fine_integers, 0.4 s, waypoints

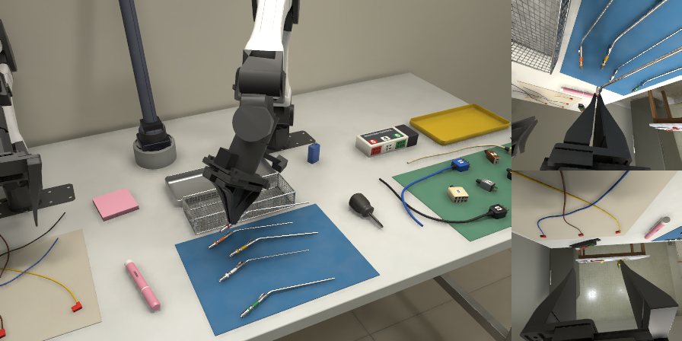R 284 -303 111, 82 2 -57, -10 99 -11, 75. L 386 54 82, 20 -54 -82, 94 34 1, 4. Camera 991 -174 615, -76 34 -56, 41 91 0
28449,-30309,11141,-1755,21719,-598,7500,38550,5392,8161,14915,21278,-4603,408

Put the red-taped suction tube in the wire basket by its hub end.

28449,-30306,11139,-1756,21719,-598,7500,28312,5367,7068,15311,21207,-4616,0
